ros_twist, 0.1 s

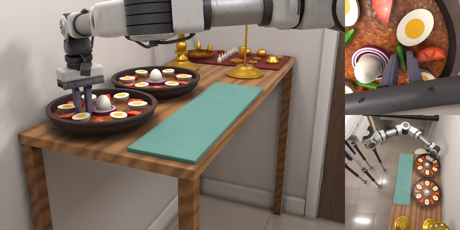R 845 101 44, 0 0 -100, 37 93 0, 16. Base. Camera 75 839 411, 52 -78 -35, -84 -54 -2

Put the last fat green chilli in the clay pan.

twist: {linear: {x: -0.009, y: -0.003, z: 0.100}, angular: {x: 0.00, y: 0.00, z: 0.00}}
gripper: {position: 0.016}
cmd_vel: {linear: {x: 0.000, y: 0.000}, angular: {z: 0.00}}
